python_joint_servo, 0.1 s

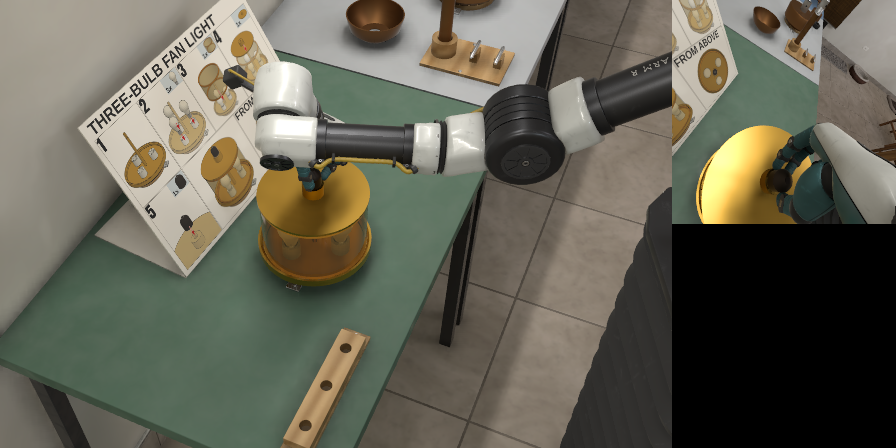R joints 51 4 41 -21 -107 121, 554 -346 180, 10 13 -99, -60 -78 -17, 21, tips 3 25 123, 24 59 125, 4 62 125, -10 43 56, -22 41 50. Torso joints 439. Base. Camera 510 588 1115, 1 -66 -75, -100 0 -1
arm.servo_j([0.884, 0.071, 0.724, -0.365, -1.867, 2.103])
arm.gripper.move(0.021)
arm.move_thumb(0.003, 0.025, 0.123)
arm.move_index(0.024, 0.059, 0.125)
arm.move_middle(0.004, 0.062, 0.125)
arm.move_ring(-0.010, 0.043, 0.056)
arm.move_little(-0.022, 0.041, 0.050)
torso.move(0.439)
base.move(0.000, 0.000, 0.000)

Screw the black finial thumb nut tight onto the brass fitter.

arm.servo_j([0.886, 0.073, 0.724, -0.360, -1.866, 2.104])
arm.gripper.move(0.054)
arm.move_thumb(0.012, 0.006, 0.124)
arm.move_index(0.024, 0.084, 0.125)
arm.move_middle(0.005, 0.085, 0.125)
arm.move_ring(-0.010, 0.042, 0.060)
arm.move_little(-0.022, 0.039, 0.055)
